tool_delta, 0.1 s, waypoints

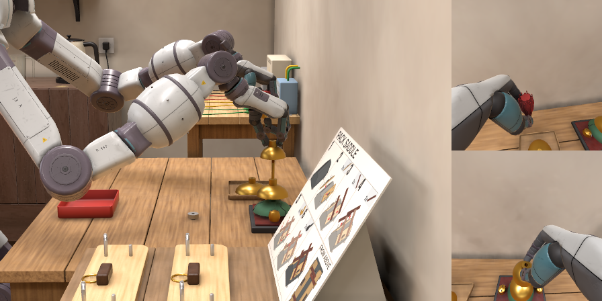R 122 365 1776, 13 91 39, 95 0 -30, 5, tips 21 40 152, 24 75 155, 9 55 79. L 114 336 2084, 9 91 -40, -98 1 -21, 0, tips 22 -45 153, 24 -74 154, 9 -56 78. Base. Camera 590, 0 22 98, 100 0 0

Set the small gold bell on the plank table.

R511499473500500500495t502512497i502486495m500500500 L500500500500500501500t503480493i503519493m500500500 B500500500
